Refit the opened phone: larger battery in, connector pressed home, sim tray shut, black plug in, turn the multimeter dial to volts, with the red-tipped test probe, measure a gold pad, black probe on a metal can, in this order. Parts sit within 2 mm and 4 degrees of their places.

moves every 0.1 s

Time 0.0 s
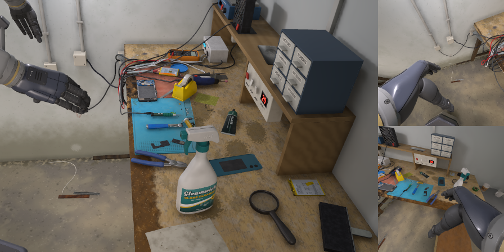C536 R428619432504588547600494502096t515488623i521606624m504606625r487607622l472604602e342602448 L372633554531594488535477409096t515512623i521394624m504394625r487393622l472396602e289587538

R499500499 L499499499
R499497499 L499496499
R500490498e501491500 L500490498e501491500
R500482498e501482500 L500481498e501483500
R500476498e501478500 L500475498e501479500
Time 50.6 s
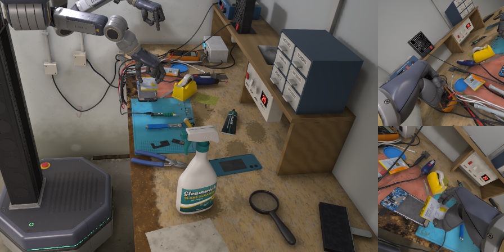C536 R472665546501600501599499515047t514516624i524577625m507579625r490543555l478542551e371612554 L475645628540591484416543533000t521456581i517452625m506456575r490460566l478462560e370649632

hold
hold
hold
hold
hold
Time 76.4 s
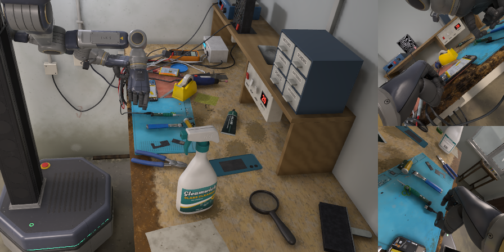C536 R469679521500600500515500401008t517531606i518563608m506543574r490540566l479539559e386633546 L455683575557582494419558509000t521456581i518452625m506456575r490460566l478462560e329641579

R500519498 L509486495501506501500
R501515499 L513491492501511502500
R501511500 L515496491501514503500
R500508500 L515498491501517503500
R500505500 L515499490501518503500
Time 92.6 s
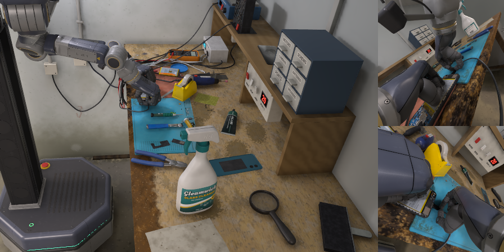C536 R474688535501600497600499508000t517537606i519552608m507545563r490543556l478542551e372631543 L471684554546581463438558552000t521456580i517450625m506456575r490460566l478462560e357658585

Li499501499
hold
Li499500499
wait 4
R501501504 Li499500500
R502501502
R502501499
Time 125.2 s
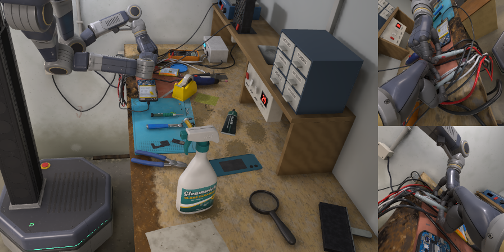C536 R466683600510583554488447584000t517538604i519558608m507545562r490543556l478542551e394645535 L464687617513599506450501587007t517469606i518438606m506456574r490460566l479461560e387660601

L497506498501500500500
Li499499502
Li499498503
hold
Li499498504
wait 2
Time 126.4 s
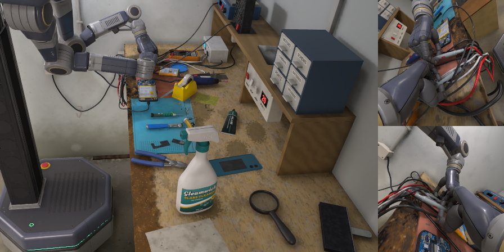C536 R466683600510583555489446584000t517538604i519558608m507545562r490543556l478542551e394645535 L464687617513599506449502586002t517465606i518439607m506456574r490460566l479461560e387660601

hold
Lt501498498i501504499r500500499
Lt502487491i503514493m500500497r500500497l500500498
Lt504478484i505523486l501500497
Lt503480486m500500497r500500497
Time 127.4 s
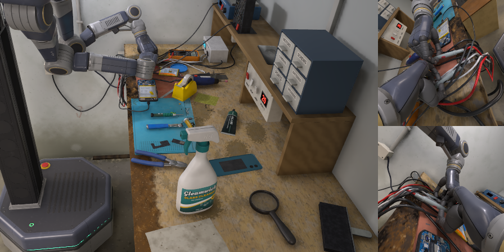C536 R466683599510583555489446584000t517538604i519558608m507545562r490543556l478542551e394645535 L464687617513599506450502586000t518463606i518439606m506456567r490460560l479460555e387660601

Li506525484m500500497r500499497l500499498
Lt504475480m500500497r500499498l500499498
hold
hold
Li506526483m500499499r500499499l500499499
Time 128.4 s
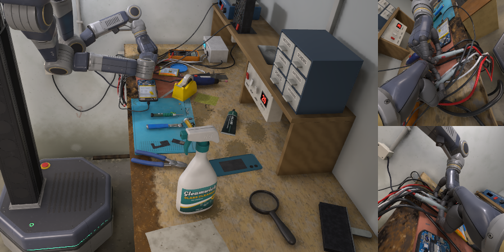C536 R466683599510583555489446584000t517538604i519558608m507545562r490543556l478542551e394645535 L464687617513599506449501586000t519462607i518439606m506455563r490458556l478458551e387660601

L495499498
R501499502 L493498497
R504499502 L492496496t503473478i506526483r499499499
R509498503 L490494494501502500500
R514497504 L488493494500503500500t503471476i506526482
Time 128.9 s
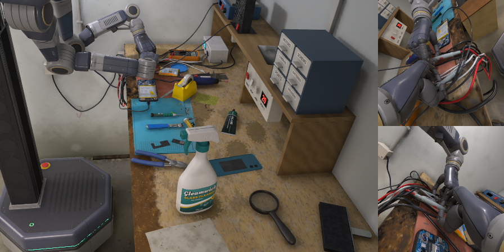C536 R468683600510583555488446584000t517538604i519557608m507545562r490543556l478542551e396644535 L462686617512599506449501586000t519465609i519443606m506455563r490457556l478458551e386661600

R515495505 L489490495498505500500t504469473i506525481
R515493503499500501500 L491487501496506501500t504470475i506524483
R511487501499499502500e514490508 L494484504494507502500t503473479i505521487m500499498r500499499l500500499
R505480499500498503500e511490508 L496484505493508502500t502477483i504518490r500499498l500499498
R500477493499497506500e509492506 L496486504494507502500t501481487i503514493
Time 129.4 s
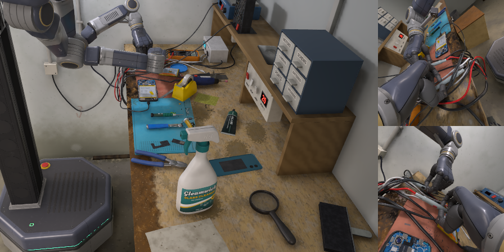C536 R474677602506584554489447584000t517538604i519557608m507545562r490543556l478542551e403640539 L458679617510599496459508591001t519465610i519445607m506454561r490457555l478458550e389659604

R497477486499495508500e511494504 L497490502495505501500t501478484i503516491r500499500
R495482477499493511500e516496501 L499494500t502475481i504517490m500500501r500500501l501501501
R493489469499492513500e520497497 Lt503472478i504517490
R492496464499491515500e522498494 Lt503476481i504517488
R491499464499491516500 L499500499t504475481i505520484
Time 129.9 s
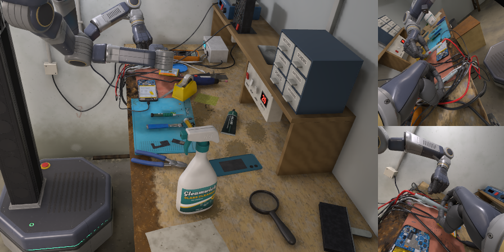C536 R471669589482584551489447584000t517538604i519557608m507545562r490543556l478542551e412638539 L457677618509599491463512592000t519457605i520449605m506454562r490457555l478458550e391659606

R493500477499494510500 Lt504475480i505521483
R496500492500497504500
R498500499500499501500 Li505522482
Li505521483
R499499499 Lt503480483i504518486m500500498r500499498l500499499
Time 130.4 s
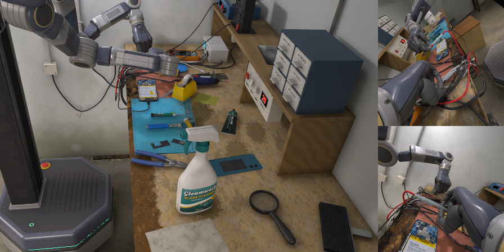C536 R469670583471582549490446584000t517538604i519557608m507545562r490543556l478542551e415638538 L457677618509599491463512592000t519457605i520449606m506454562r490457555l478458550e391659606

Lt502485487i503514490m500499497l500499498
L500500498t502487489i503511492m500500499r500500499l500500499
L502501497502498500500t500497495i501502497m500501505r500502504l501502503
L504503495503496499500t499510500i499489502m500504509r500503508l502503507
L505504494504495499500t499516503i499484503m500501509l501502507
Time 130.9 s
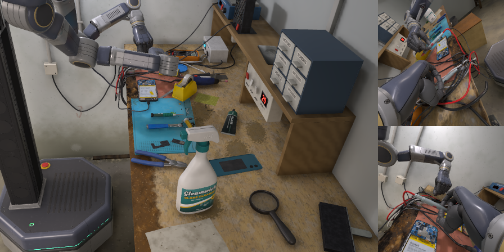C536 R469669583471582549490447584000t517538604i519557608m507545562r490543556l478542551e415638538 L458677617510599493461510592000t518458604i520448605m506455563r490458556l478459551e390659605

L507505493505495499500m500500506l500501505
L508506493505494499500t500508501i499493501m500500506r500500502
L507506492505494499500t500501499i499499500m500500505r500500502l500500502
L507506493505494498500i500502500r500500502
L506507494504495498500t500498500i500502500r500500502l500500502
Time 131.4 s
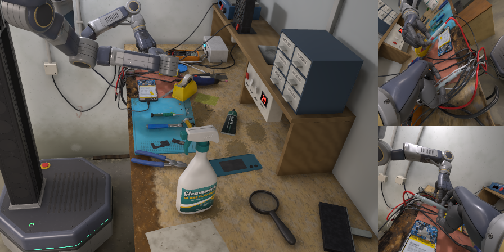C536 R469670583471582549490447584000t517538604i519557608m507545562r490543556l478542551e415638538 L463681614511599504451502587012t518472606i518434608m506456574r490459563l478460558e387660601

L503509496503497499500r500500502
L501511497i500501500
L500510498t500499500l501500501
L500507499i500501500r500501501
L499505499
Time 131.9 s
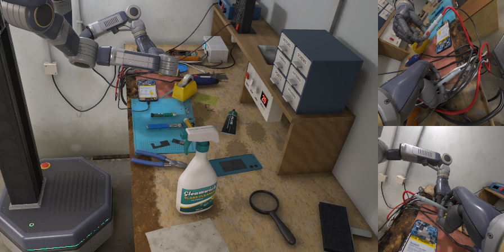C536 R469670583471582549490447584000t517538604i519557608m507545562r490543556l478542551e415638538 L464686613512599507449500586009t518470606i518436608m506456574r490459566l479461560e385660599

L499503499t500499500i500501500
hold
hold
Li499501500
hold
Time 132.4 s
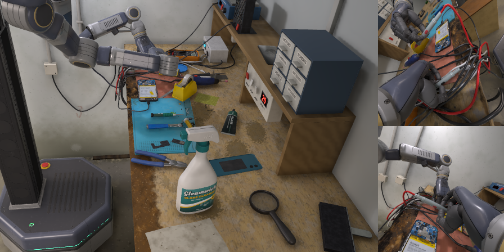C536 R469670583471582549490447584000t517538604i519557608m507545562r490543556l478542551e415638538 L464687613512599507449500586008t518469606i518436608m506456574r490460566l479461560e385660599

hold
Li500501500
hold
hold
Lt500495500i501505500
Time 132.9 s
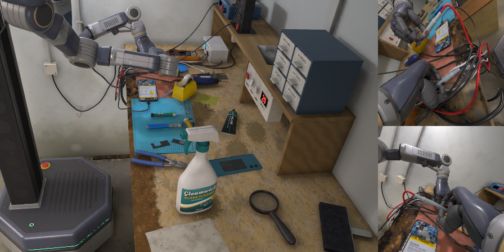C536 R469670583471582549490447584000t517538604i519557608m507545562r490543556l478542551e415638538 L464687613512599507449500586007t518469606i518437608m506456574r490460566l479461560e385660599

hold
Li501505500
Li500500499
Lt501496497i501508496m500500499r500500499l500500499
Lt502485490i503518489m500500497r500500497l500500497
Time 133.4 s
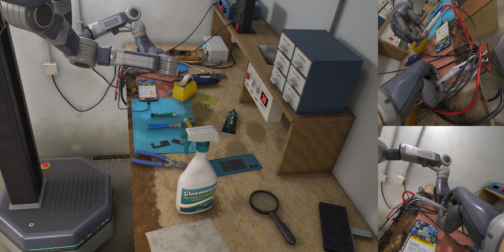C536 R469670583471582549490447584000t517538604i519557608m507545562r490543556l478542551e415638538 L464687613512599507449500586001t518464606i518441607m506456574r490460566l479461559e385660599

Lt504476483i506525482
Lt504475482i506524482m500500497r500500497
Li505524482m500500497r500500497l501499498
Lm500500497l501499498
Lm500500497r500500497l501499498
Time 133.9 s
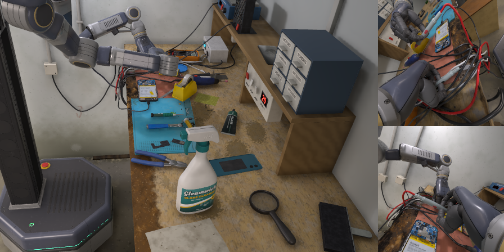C536 R469670583471582549490447584000t517538604i519557608m507545562r490543556l478542551e415638538 L464687613512599507449500586000t518462604i519442607m507456569r490460561l479460555e385660599

Lt504476483i506525482m500500497r500500497l500500498
hold
Lt503475482m500500497r500499497l500500498
hold
Li506526481m500500497l500499498
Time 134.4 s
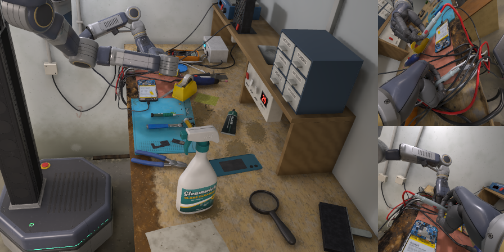C536 R469670583471582549490447584000t517538604i519557608m507545562r490543556l478542551e415638538 L464687613512599507449500586000t517462605i518442607m507456565r490460557l479459553e385660599

hold
Li506526480m500499498r499499499
hold
hold
Lr500498499
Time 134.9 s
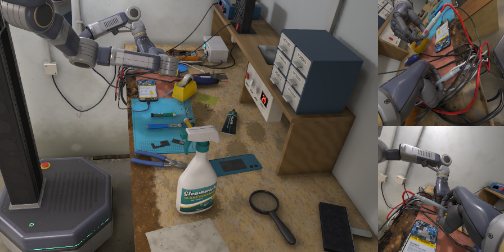C536 R469670583471582549490447584000t517538604i519557608m507545562r490543556l478542551e415638538 L464687613512599507449500586000t517462605i519442607m507455562r490459556l478459551e385660599

hold
hold
L499499499
L498498498
L496497497
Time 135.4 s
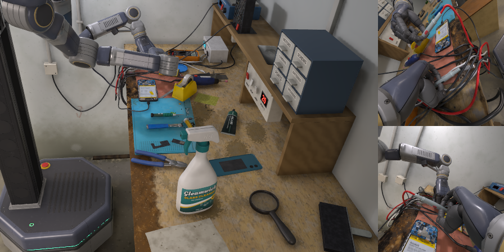C536 R469670583471582549490447584000t517538604i519557608m507545562r490543556l478542551e415638538 L464687613512599507449500586000t517462605i519442607m507455562r490457556l478459551e385661599

L494496497
L491495497
L489495497
L490493498499502500500
L491491500497504501500
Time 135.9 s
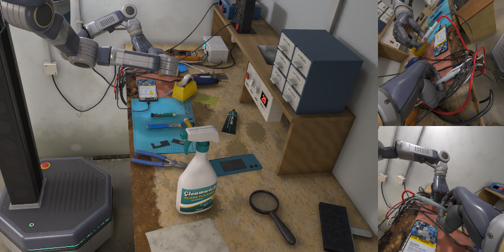C536 R469669583471582549490447584000t517538604i519557608m507545562r490543556l478542551e415638538 L459684612512599505450501587000t517462605i519442607m507455562r490457556l478459551e383661597

R498500497500499501500 L493487503494506501500
R497501495500498503500 L494484505492508502500
R493502490500497506500 L496484505493508502500
R489503486500495508500 L498487503494507501500
R487504482500493510500 L498492501496504501500
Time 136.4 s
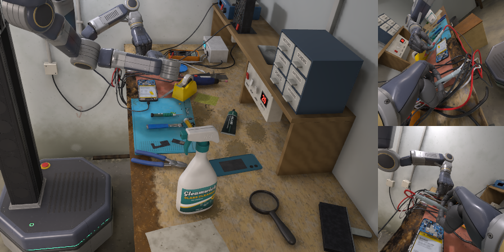C536 R466671578461579547490446583000t517538604i518557608m507545562r490543556l478542551e417639537 L457677614510599492462512592000t517462605i519442607m507455562r490457556l478459551e389660603

R486505481500492512500 L498496500498502501500
R487506482499493511500e507511483
R489507485499494509500e503519474
R491509490500496506500e502514479 L500498499499501500500
R495510494501498503500 L500496499
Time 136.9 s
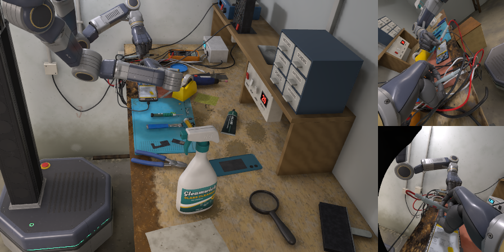C536 R460675571444572541490445583000t517538604i518557608m507545562r490543556l478542551e419645528 L457676614509599490463513592000t517462605i519442607m507455562r490457556l478459551e390659604

R498508498 L500494500498503501500
R499506499500500501500 L501492500496504501500
R499503499 L502491500495505501500e506496516
L501491500495505501500e502495521
L500493501496504501500e501495517
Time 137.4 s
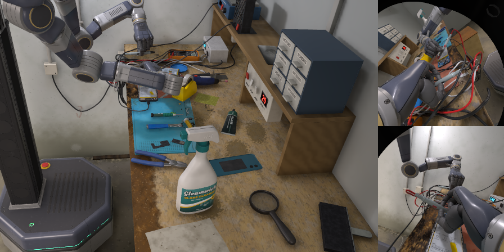C536 R459677570443571541491445583000t517538604i518557608m507545562r490543556l478542551e420645526 L458673614507598482470519593000t517462605i519442607m507455562r490457556l478459551e392657611

L500495500e501497511
L500497499499501500500
hold
L499499499
hold
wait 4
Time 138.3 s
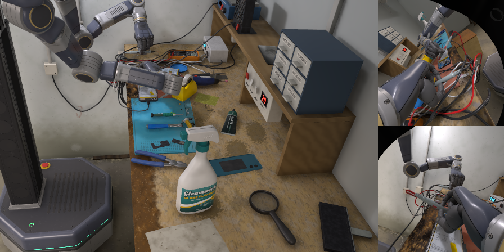C536 R459677570443571541490445583000t517538604i518557608m507545562r490543556l478542551e420645526 L458672614506598480471521593000t517462605i519442607m507455562r490457556l478459551e392657613

R500501499499499502500
R501503499498499505500
R501504499497499507500
R501503499497500507500
R500501499498500504500
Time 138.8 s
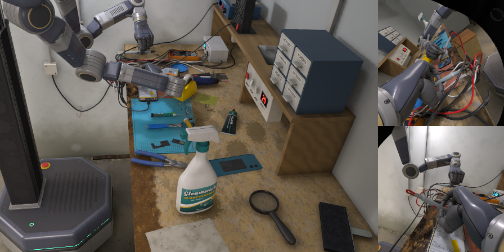C536 R460679570436568537494448585000t517538604i518557608m507545562r490543556l478542551e423644526 L458672614506598480471521593000t517462605i519442607m507455562r490457556l478459551e392657613

R499500499
hold
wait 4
R499500498
R500501497
R500501497
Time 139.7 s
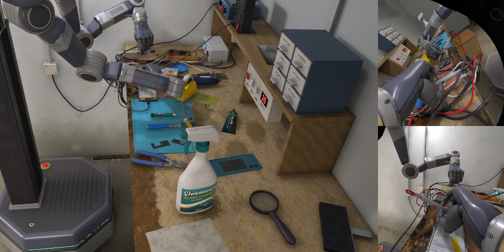C536 R460679570436567536495449586000t517538604i518557608m507545562r490543556l478542551e424644526 L458672614506598480471521593000t517462605i519442607m507455562r490457556l478459551e392657613

R499501497
R499501497
R499501497
hold
hold
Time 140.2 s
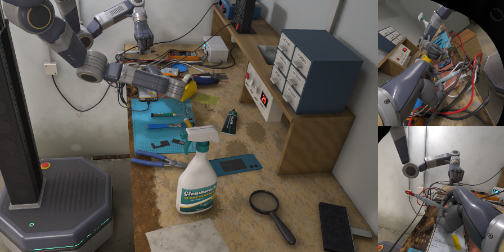C536 R460680569436567537495449586000t517538604i518557608m507545562r490543556l478542551e424644525 L458672614506598480471521593000t517462605i519442607m507455562r490457556l478459551e392657613

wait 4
R499498500
R499498501
hold
R498499500
R497500499
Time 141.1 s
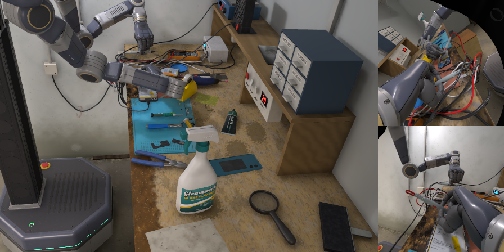C536 R460680570436567537495449586000t517538604i518557608m507545562r490543556l478542551e424644526 L458672614506598480471521593000t517462605i519442607m507455562r490457556l478459551e392657613

R498501497
hold
hold
hold
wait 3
L498498495498502502500
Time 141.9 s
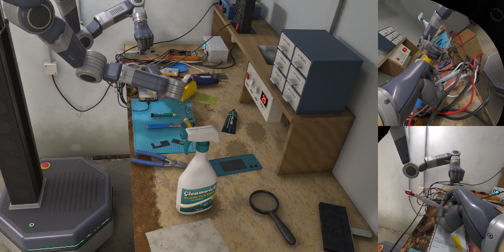C536 R460680569436567537495449586000t517538604i518557608m507545562r490543556l478542551e424645525 L458672614506598480471521593000t517462605i519442607m507455562r490457556l478459551e392657613

L498498491496503503500e500497506
L497498484492505505500e499496511
L495497479489507507500e500496512
L494498476488508509500e502496510
L493499475487508509500e502496508
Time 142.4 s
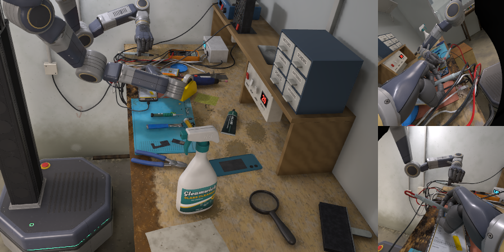C536 R460680569436567537495449586000t517538604i518557608m507545562r490543556l478542551e424644525 L456671606496594467478531592000t516462605i519442607m507455562r490457556l478459551e392655618

L491501474486508509500e501498506
L489503474486508509500e500499504
L487505473487508509500e499499502
L486506473487508509500e499500500
L486507474488508508500e500501499
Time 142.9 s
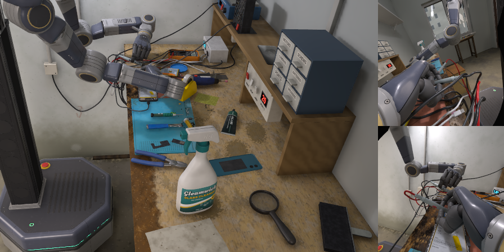C536 R460680569436567537495449586000t517538604i518557608m507545562r490543556l478542551e424644525 L450673589472579445485553583000t513461604i519442607m507455562r490457556l478459551e391655619

L488508476489507507500e501501499
L492509480492505506500e502499501
L496509485495503504500e502498503
L498508489e501498504
L499506493e501498504
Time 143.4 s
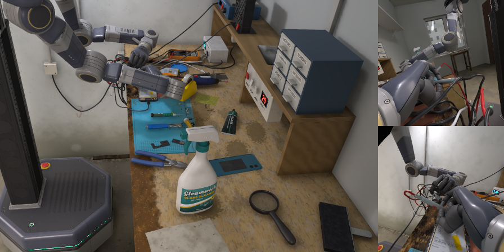C536 R460680569436567537495448586000t517538604i519557608m507545562r490543556l478542551e424645525 L446677580460568438487563577000t512461604i519442607m507455562r490457556l478459551e392654620

Le501498502
L499500498
hold
hold
hold
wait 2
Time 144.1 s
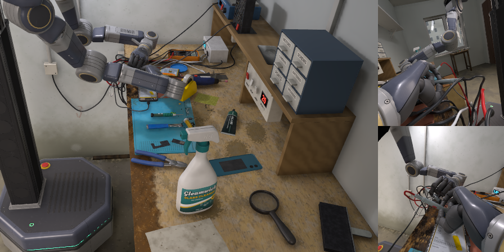C536 R460680569436567537495449586000t517538604i519557608m507545562r490543556l478542551e424644525 L447678579461568438487563577000t512461604i519442607m507455562r490457556l478459551e392654620

L499499501502500501500
L498498504504499503500e500497508
L498498507506499505500e500494514
L500499508508499506500e502491517
L502499507509499506500e504490517
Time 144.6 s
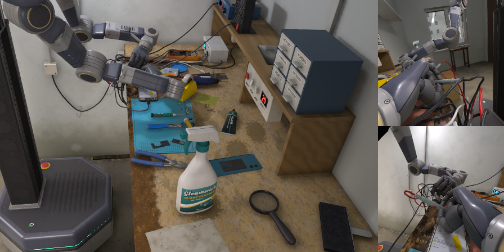C536 R460680569436567537495449586000t517538604i519557608m507545562r490543556l478542551e424644525 L446678583456571445481553583000t512461604i519442607m507455562r490457556l478459551e392652625

L503499505509499506500e506492513
L503500503508499505500
L502500502506499503500
hold
hold
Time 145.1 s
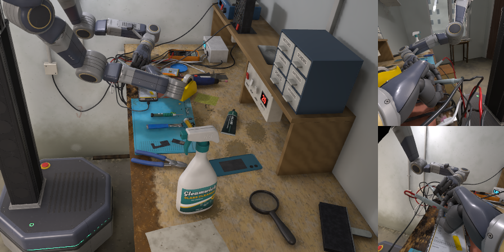C536 R460680569436567537495449586000t517538604i519557608m507545562r490543556l478542551e424644525 L448678585452573451477543587000t512461604i519442607m507455562r490457556l478459551e394649629

hold
hold
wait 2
L499502498
L499504497500500501500
L499505497
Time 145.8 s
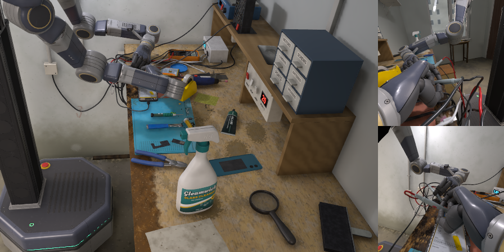C536 R460680569436567537495449586000t517538604i519557608m507545562r490543556l478542551e424644525 L447679585452572451477543587000t512461604i519442607m507455562r490457556l478459551e394649629

L499505497
L499504498
L499503500
L499502500
hold
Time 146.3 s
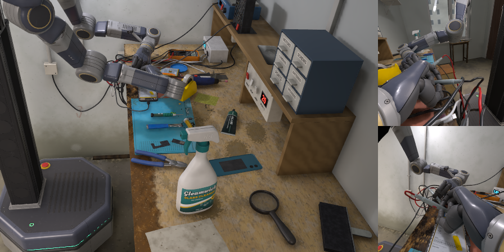C536 R460680569436567537495449586000t517538604i519557608m507545562r490543556l478542551e424644525 L447681584451572451477543587000t512461604i519442607m507455562r490457556l478459551e394650628

hold
hold
hold
hold
hold
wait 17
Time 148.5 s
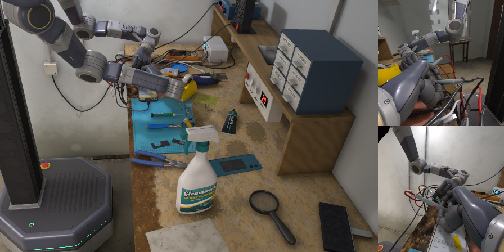C536 R460680569436567537495449586000t517538604i519557608m507545562r490543556l478542551e424644525 L447681584451572451477543587000t512461604i519442607m507455562r490457556l478459551e394650628

R499497500 L498497500
R499494500 L498493502501500500500
R499491501 L497489505502499499500e495496508
R500489502 L496487509502496499500e490494513
R502489503499501498500 L496486513504492498500e483497509
